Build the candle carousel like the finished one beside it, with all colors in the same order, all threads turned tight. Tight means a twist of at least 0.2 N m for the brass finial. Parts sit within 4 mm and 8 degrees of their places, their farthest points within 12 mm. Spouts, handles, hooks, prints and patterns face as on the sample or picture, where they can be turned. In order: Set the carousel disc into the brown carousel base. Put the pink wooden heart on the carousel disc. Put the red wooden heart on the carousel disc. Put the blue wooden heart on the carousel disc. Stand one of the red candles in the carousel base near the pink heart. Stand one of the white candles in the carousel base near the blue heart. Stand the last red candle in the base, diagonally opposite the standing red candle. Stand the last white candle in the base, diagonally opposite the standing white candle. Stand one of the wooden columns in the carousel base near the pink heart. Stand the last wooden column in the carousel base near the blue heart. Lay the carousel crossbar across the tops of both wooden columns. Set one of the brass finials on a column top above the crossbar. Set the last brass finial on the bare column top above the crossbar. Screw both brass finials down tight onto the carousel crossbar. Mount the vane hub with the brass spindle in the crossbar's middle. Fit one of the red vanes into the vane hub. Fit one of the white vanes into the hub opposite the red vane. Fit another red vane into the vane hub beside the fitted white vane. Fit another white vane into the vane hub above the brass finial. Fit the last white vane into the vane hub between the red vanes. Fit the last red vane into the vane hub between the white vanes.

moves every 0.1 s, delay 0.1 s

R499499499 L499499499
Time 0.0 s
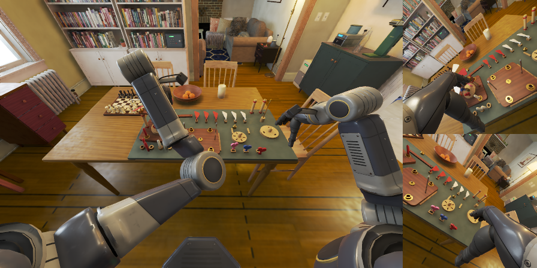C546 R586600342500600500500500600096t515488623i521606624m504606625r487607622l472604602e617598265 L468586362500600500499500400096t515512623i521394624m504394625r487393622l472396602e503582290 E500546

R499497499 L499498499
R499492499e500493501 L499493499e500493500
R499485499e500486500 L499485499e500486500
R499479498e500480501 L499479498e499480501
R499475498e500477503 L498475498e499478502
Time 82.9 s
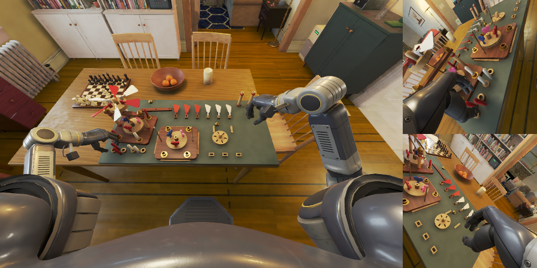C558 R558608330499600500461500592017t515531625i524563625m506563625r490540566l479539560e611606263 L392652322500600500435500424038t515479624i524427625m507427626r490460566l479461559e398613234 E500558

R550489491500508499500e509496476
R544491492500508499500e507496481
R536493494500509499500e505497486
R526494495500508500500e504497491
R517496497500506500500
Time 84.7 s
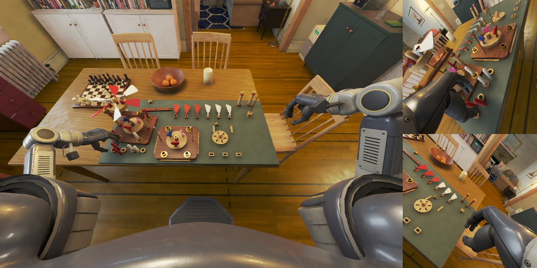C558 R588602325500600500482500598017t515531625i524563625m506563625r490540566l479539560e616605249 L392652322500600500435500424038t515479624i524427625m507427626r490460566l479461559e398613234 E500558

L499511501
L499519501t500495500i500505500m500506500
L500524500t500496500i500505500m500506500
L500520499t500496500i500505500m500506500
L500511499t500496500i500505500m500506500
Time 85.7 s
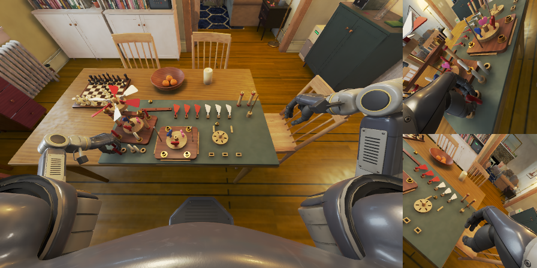C558 R588602325500600500482500598017t515531625i524563625m506563625r490540566l479539560e616605249 L391663323500600500435500424010t515468624i524442625m507445626r490460566l479461559e401616235 E500558

Lt500501500i500505500
Lt500498500i500504500m499502500
Lt501492498i499501499m499504498r500500499
Lt501488497i499502499m499505498r500500497l500500498
Li499502498
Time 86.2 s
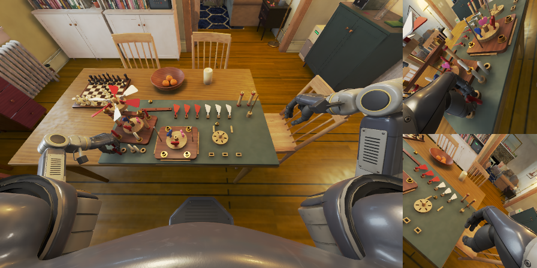C558 R588602325500600500482500598017t515531625i524563625m506563625r490540566l479539560e616605249 L391663323500600500435500424007t515468625i524445626m506446626r490460566l479461559e401616235 E500558

L500497499i499505498m500505498r500500497l501500497
L500494499r500500497e495495499
L500491499r500500497l501499498e494494499
L500488499r500500497l500500498e496496500
L500487499
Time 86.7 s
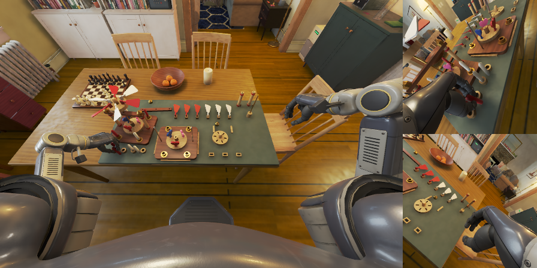C558 R588602325500600500482500598017t515531625i524563625m506563625r490540566l479539560e616605249 L391661323500600500435500424006t515466624i524445626m506446626r490460561l479460555e399615234 E500558

L500488499r500499497l500500498
L500493499
Lt500490497l500499498
Lr499499498
Li498506498m500506497l500499499
L501498500r500499499l500499499
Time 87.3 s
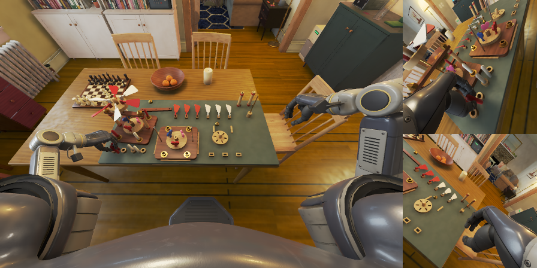C558 R588602325500600500482500598017t515531625i524563625m506563625r490540566l479539560e616605249 L391657323500600500435500424006t515466624i524445626m506446626r490459557l479460552e399614234 E500558

L505491500r500498499l500499499
L510482499t500489497
L519476498500498500500
L526472499500497500500
L520461499500496500500t500488497e494494498
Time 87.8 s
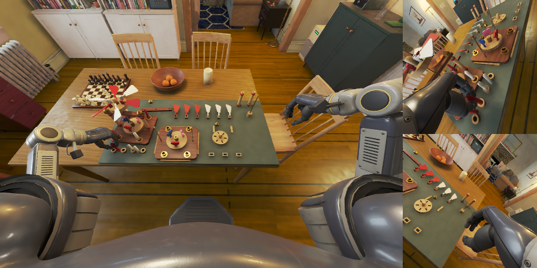C558 R588602325500600500482500598017t515531625i524563625m506563625r490540566l479539560e616605249 L398649323500600500437500423006t515467624i524445626m507446626r490457556l478458551e399614233 E500558

L509450499500495500500e485485501
L502445499500495500500t500488496e481480505
L502445500500495500500i499507497e481478508
L511449504500495500500e482478512
L522456509501496500500e484480518
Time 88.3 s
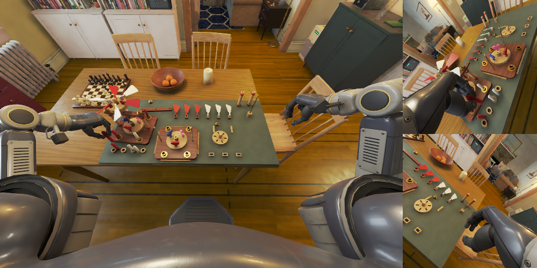C558 R588602325500600500482500598017t515531625i524563625m506563625r490540566l479539560e616605249 L402622323499600500444500417006t515466624i524445625m507446626r490457556l478458551e392606235 E500558

L535471516501496500500e489487523
L545486520500495500500e495493528
L549495522500495500500e499496531
L550498522501495500500e501496534
L551499522501495500500e503496537
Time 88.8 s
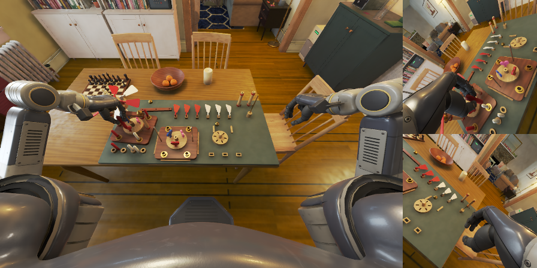C558 R588602325500600500482500598017t515531625i524563625m506563625r490540566l479539560e616605249 L424611333498600500451500413005t515466624i524446625m507446626r490457556l478458551e387599248 E500558

L550500522501495500500e506495541
L550500522501495500500e509493543
L550499522501495500500e513492545
L550499522501495500500e517491546
L550500522500495500500e521492546
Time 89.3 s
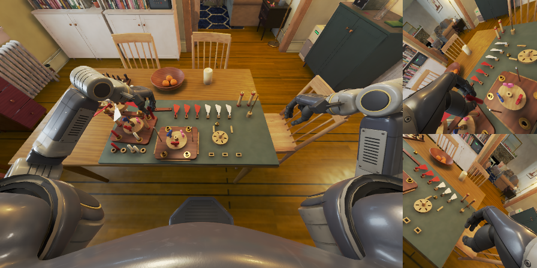C558 R588602325500600500483500598017t515531625i524563625m506563625r490540566l479539560e616605249 L451611346498600501459500409005t515466624i524446625m507446626r490457556l478458551e391596270 E500558

L550500522500495500500e526490546
L549501521501495500500e530491542
L547509520501496500500e531496534
L542520518501496500500e531502526
L529535513501495500500e523513511
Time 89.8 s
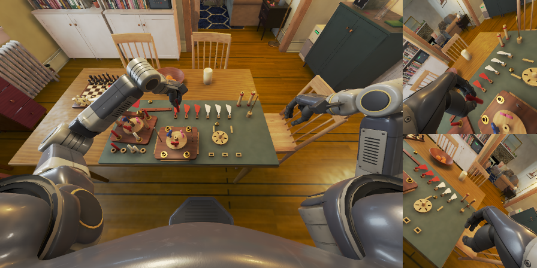C558 R588602325500600500483500598017t515531625i524563625m506563625r490540566l479539560e615605249 L478614358497600501468500405005t515466624i524446625m507446626r490457556l478458551e405591294 E500558

L516547506501495499500e515522498
L505552501501495500500e508525489
L500550499501495500500e506524486
L499543499501496500500e505521487
L499535499501496500500t501488496i498506498m499507496e505517490
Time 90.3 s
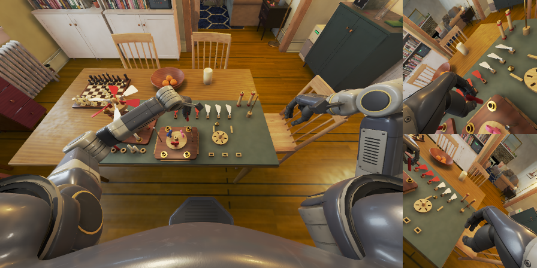C558 R588602325500600500482500598017t515531625i524563625m506563625r490540566l479539560e615605249 L485639361497600502477501403005t515466624i524446625m507446626r490457556l478458551e414601293 E500558

L499525499501496500500e504512493
L499517499500496500500e504507496
L499508499
hold
L499500498
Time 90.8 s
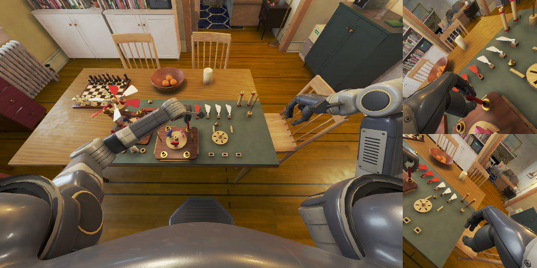C558 R588602325500600500482500598017t515531625i524563625m506563625r490540566l479539560e615605249 L484649361497600502482501402005t515466624i524445625m506446625r490457556l478458551e416606290 E500558

hold
L499501499
L499507498501500500500
L499513497501500499500
L499511498
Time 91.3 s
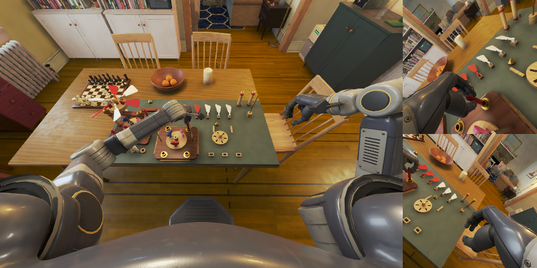C558 R588602325500600500482500598017t515531625i524563625m506563625r490540566l479539560e615605249 L484652360497600502482502402005t515466624i524445625m506446625r490457556l478458551e416607289 E500558

L499507499
L499505499
L499504499
hold
hold
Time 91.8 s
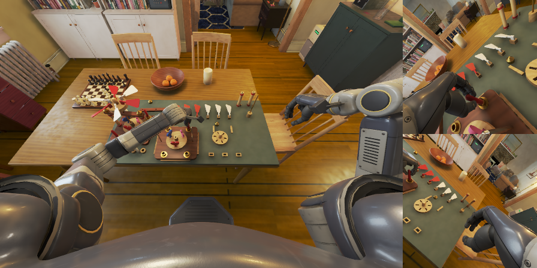C558 R588602325500600500482500598017t515531625i524563625m506563625r490540566l479539560e615605249 L484655361498600503482502402005t515466624i524445625m506447625r490457556l478458551e416609287 E500558

L499502499
hold
Lt502486496i498507497m499507497
L499505499t502481494i498510496m499510496
L499508499t502480493m499510495
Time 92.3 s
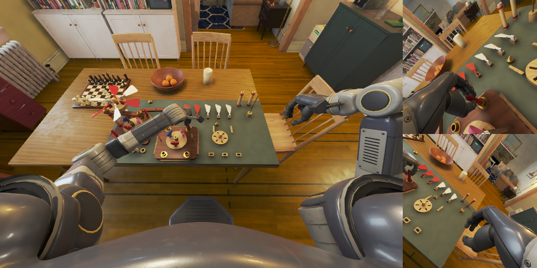C558 R588602325500600500482500598017t515531625i524563625m506563625r490540566l479539560e615605249 L484655361498600503482503402005t515466624i524446625m506447625r490457556l478458551e416609287 E500558

L499509498
L500510498i497510496
L499511499
L499511499
L499509498
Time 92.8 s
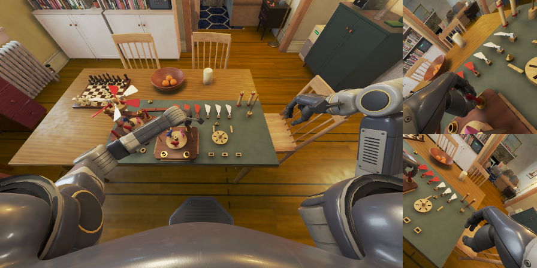C558 R588602325500600500483500598017t515531625i524563625m506563625r490540566l479539560e615605249 L484659361498600503482503402003t515465624i524446625m505448625r490457556l478458551e417611287 E500558

L499506498
Lt502482494i497511495
hold
Lt502486496i497509497m501506497
L499503499t500495499i499503499m500502499
L499500498t500501500i500499500m500499500e499497503
Lt500502500i500498500m499498500
L499500499t500503500i500497500m500497500
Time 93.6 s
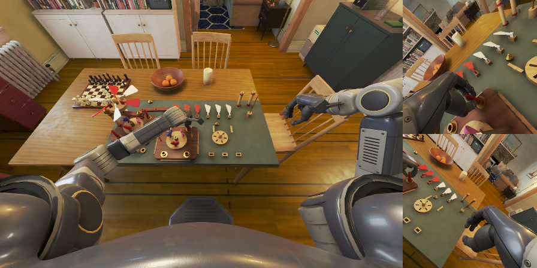C558 R588602325500600500482500598017t515531625i524563625m506563625r490540566l479539560e615605249 L484659361497600503482502402005t515466624i524444625m505447625r490457556l478458551e416610287 E500558

L499498499t500503500i500496500m500496500
L499495499t500507500i500491500m500489500r500502504l500501504
L500488499t500504500m501490500r500501503l500501503
L500482499i499496500r500502506l501502506
L500478499r500501504l500500503
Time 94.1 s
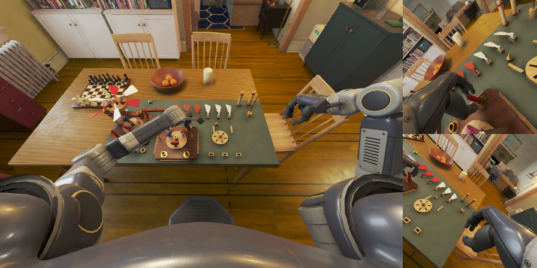C558 R588602325500600500483500598017t515531625i524563625m506563625r490540566l479539560e615605249 L484657361497600503482502402022t515473624i524435626m505436625r490458559l478459554e416610287 E500558

L499478499r500500504l500500503
L499485499r500500502
Lr500500502
L500499499r500500502l501500501
Lr500500502
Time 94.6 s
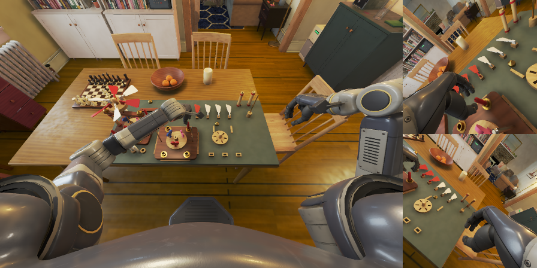C558 R588602325500600500482500598017t515531625i524563625m506563625r490540566l479539560e615605249 L484648360497600503482502402023t515473624i523435625m506434625r490459565l478460558e415607289 E500558

L499498499t500504500i500495500m500495500r500501501
L499489499500504500500t500507500i500492500m500493500l500501501e495492504
L498478499500509500500e490486506
L495468497500512500500e486483505
L490461493499513499500e483482501
L478464484499513499500e475485489
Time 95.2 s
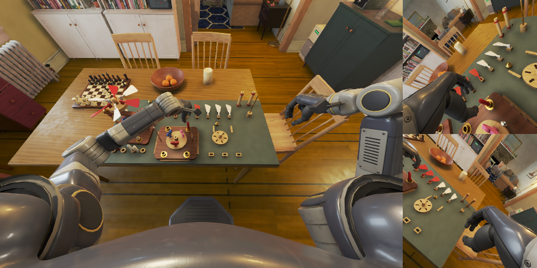C558 R588602325500600500482500598017t515531625i524563625m506563625r490540566l479539560e615605249 L483640360497600503471502404037t515479624i524427626m506427625r490460566l478461559e411602291 E500558

L467473476499513500500e468491476
L459486471499513500500e466497464
L456495469499514500500e467501455
L455499468499514499500e472502451
L456500468499513499500e477501450
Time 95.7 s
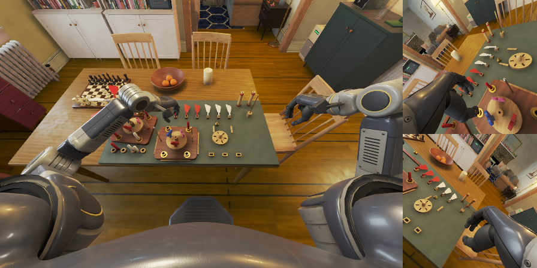C558 R588602325500600500482500598017t515531625i524563625m506563625r490540566l479539560e615605249 L466628348498600502448501415038t515479624i524427626m506427625r490460566l478461559e395598276 E500558

L456501468499513500500
L456502468499513500500
L456507469499513500500
L459514471498513500500
L469529480498514500500
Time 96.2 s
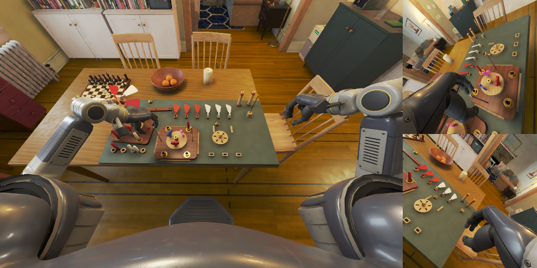C558 R588602325500600500482500598017t515531625i524563625m506563625r490540566l479539560e616605249 L442629331500600502429501430038t515479624i524427626m506427625r490460566l478461559e387599248 E500558

L478541489499514500500e506509485
L473536496499513500500
L463523499500511501500
L463516499500506501500
L470514499500502500500
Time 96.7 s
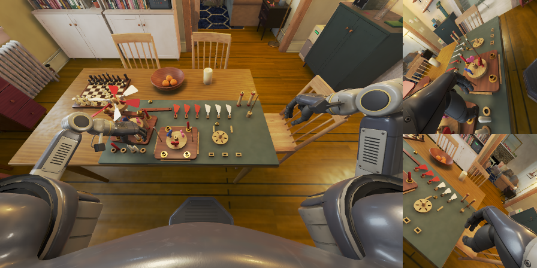C558 R588602325500600500482500598017t515531625i524563625m506563625r490540566l479539560e616605249 L425645326500600500414500449038t515479624i524427626m506427625r490460566l478461559e388602240 E500558

L482513499
L493513499
L499508499
hold
hold
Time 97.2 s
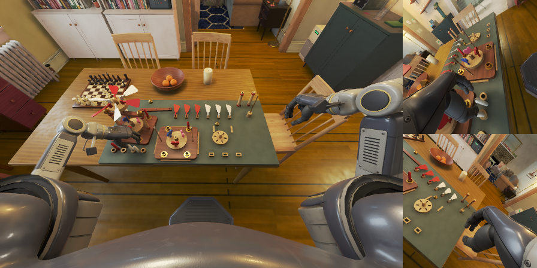C558 R588602325500600500483500598017t515531625i524563625m506563625r490540566l479539560e616605249 L416652326501600500413501450038t515479624i524427626m506427625r490460566l478461559e390604239 E500558

L500505499t500495500i500505500m500503500e499498501
L500511498500500501500m500504500
L500519498t500495500i500505500m500504500
L501524498t500496500i500506500m500504500
L500519499t500496500i500505500m500504500
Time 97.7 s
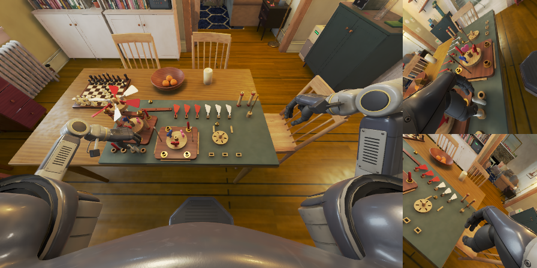C558 R588602325500600500483500598017t515531625i524563625m506563625r490540566l479539560e616605249 L416657325500600500413500450029t515475624i524432626m506431625r490460566l478461559e390605239 E500558

L500511499t500497500i500506500m500504500
L500505499t500496500i500506500m500504500
Lt500496500i500506500m500504500
Lt500496500i500506500m500504500
Lt500496500i500506499m500504500
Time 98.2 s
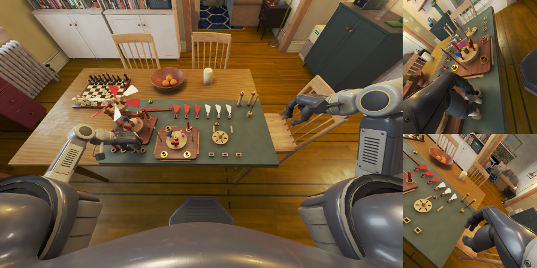C558 R588602325500600500482500598017t515531625i524563625m506563625r490540566l479539560e616605249 L416663325500600500413500450015t515469624i524441626m506437625r490460566l478461559e392607239 E500558

Lt500496500i500506499m500504500
Lt500496500i500505500m500504500
Lt500499500i500501500m501500500
Lt501495498i499501499m500501499
Lt501490497i499502498m500504498r500500497l501500498
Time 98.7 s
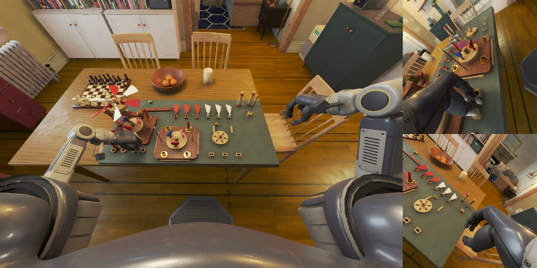C558 R588602325500600500482500598017t515531625i524563625m506563625r490540566l479539560e616605249 L416663325500600500413500450007t515466625i524448626m506441626r490460566l478461559e392607239 E500558

Lt501489496i499504498m500506497
L501497499r500500497l501499497
L501494499i499505498r500500497
L500491499r500500497l501500498
L499488499i499504499m499506498r500500497l500500498
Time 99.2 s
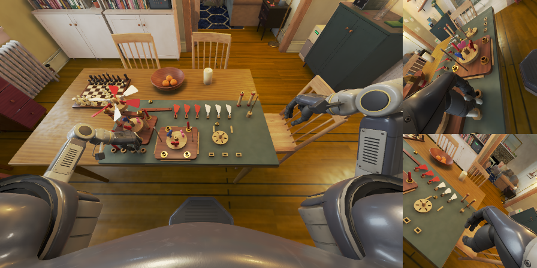C558 R588602325500600500482500598017t515531625i524563625m506563625r490540566l479539560e616605249 L417662325499600500413500450005t515464624i524448625m507441625r490460562l479460556e392607239 E500558

L500487499r500500497l500500498
L500488499
L500493500r500499498l500499498
hold
hold
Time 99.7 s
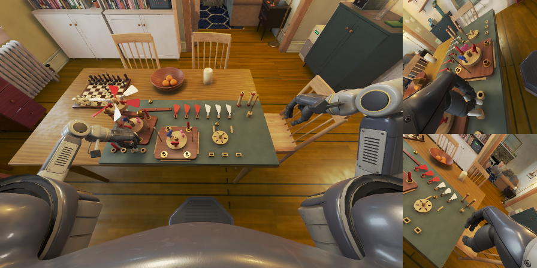C558 R588602325500600500482500598017t515531625i524563625m506563625r490540566l479539560e616605249 L416657325499600500413500450004t515463623i524448625m506441625r490460558l479460553e391606239 E500558

Lt500491498m500507497r499499499l500499499
L501498499
L504491499e496495501
L509483499t500491497r500499499l500500499e494493501
L519478498500498500500e496495499
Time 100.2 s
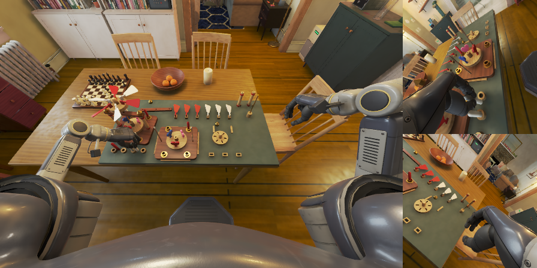C558 R588602325500600500482500598017t515531625i524563625m506563625r490540566l479539560e616605249 L417655325500600500413500450004t515463624i524448625m506441625r490459557l478458552e390605239 E500558

L527473498501495500500e498497498
L520463499502494500500e495492499
L509452500502493500500e491486501
L505448502501493499500e489482506
L507451507501493499500e488481513
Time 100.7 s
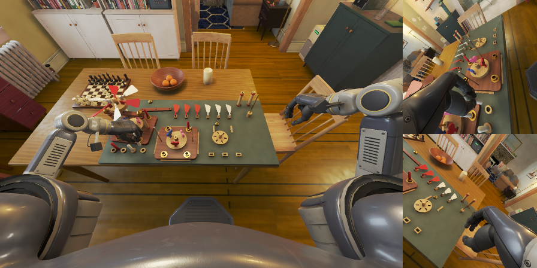C558 R588602325500600500482500598017t515531625i524563625m506563625r490540566l479539560e615605249 L426637325499600502418500443004t515463624i524448625m506441625r490458556l478459551e387600238 E500558

L516462520502493500500e490483526
L525475531502493500500e495486539
L531487538501493500500e500489545
L532496540501492499500e505492546
L533501541502492500500e509495544
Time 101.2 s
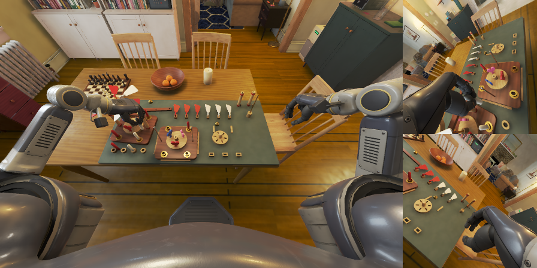C558 R588602325500600500482500598017t515531625i524563625m506563625r490540566l479539560e616605249 L437620338499600504426502433004t515463624i524448625m506441625r490458556l478459551e383591254 E500558

L532506539503493500500e513498541
L528517534503493500500
L522531527502493500500
L513542516502493500500
L505547506502493500500e511524495
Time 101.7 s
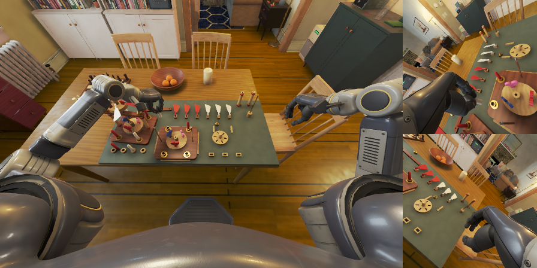C558 R588602325500600500483500598017t515531625i524563625m506563625r490540566l479539560e615605249 L453626358499600507436504423004t515463624i524448625m506441625r490458556l478459551e390592274 E500558

L500543500502492500500e508522489
L499535498502492500500
L499525498502494500500
L500517499502495500500
L500509499
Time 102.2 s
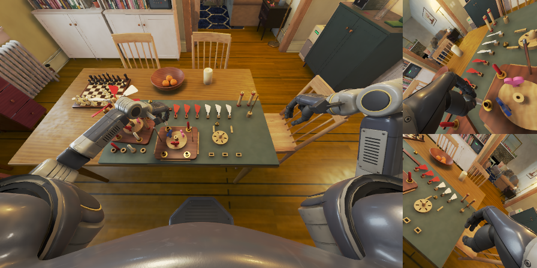C558 R588602325500600500482500598017t515531625i524563625m506563625r490540566l479539560e616605249 L454647360498600509447507416004t515463624i524448625m506441625r490458556l478459551e396603270 E500558

hold
hold
hold
L499507499499500501500
L499513500498500502500
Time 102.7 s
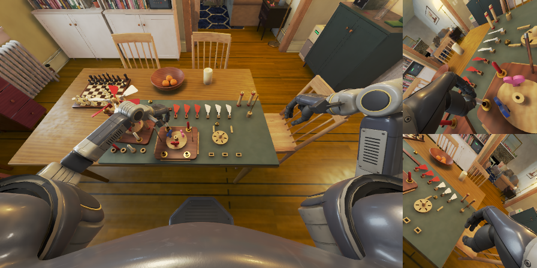C558 R588602325500600500482500598017t515531625i524563625m506563625r490540566l479539560e616605249 L454650360497599510449508414004t515463624i524448625m506441625r490458556l478459551e396605269 E500558

L499512500498500501500
L500508499
L500505499
L500504499
L500503499t499492497i499502499m500508496r500499500
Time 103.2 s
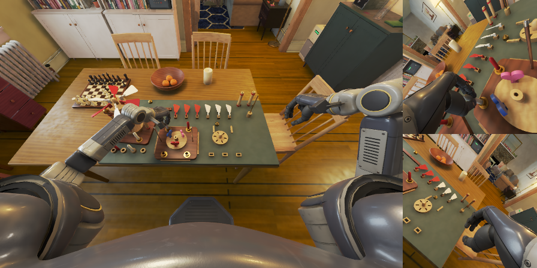C558 R588602325500600500482500598017t515531625i524563625m506563625r490540566l479539560e615605249 L454655360496600508449505414004t515463624i524448625m506441625r490458556l478459551e398606270 E500558

hold
hold
hold
L499504499t500486495i499504498m499509495
L499507499t500483494i499505498m499511495
L499509499i499505498
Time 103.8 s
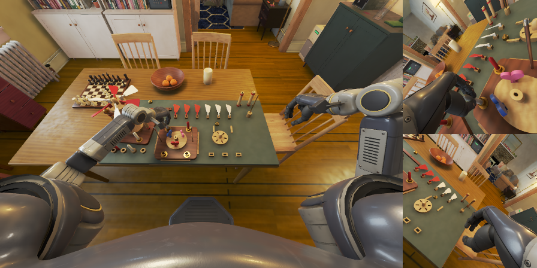C558 R588602325500600500482500598017t515531625i524563625m506563625r490540566l479539560e615605249 L454656360496600508449505414004t515464624i523449624m506442624r490457556l478459551e398607270 E500558

L499510499
L499511499
L499511499
hold
L499506498
